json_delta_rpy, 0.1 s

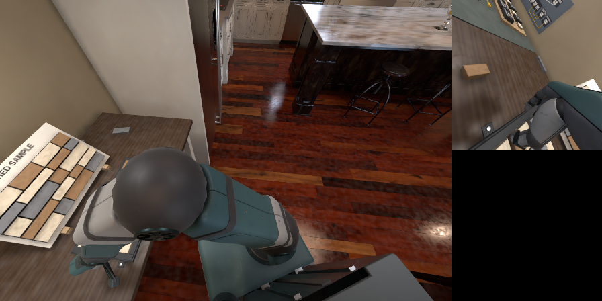R 190 521 909, 20 0 -98, -1 100 0, 30, tips 15 16 125, 15 78 126, 6 43 74. Base. Camera 10 149 1573, 57 -20 -80, -33 -94 0

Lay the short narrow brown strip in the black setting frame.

{"arm": {"position": {"x": -14.5, "y": 4.4, "z": 0.1}, "rotation": {"roll": 0.1, "pitch": -1.1, "yaw": 3.6}}}
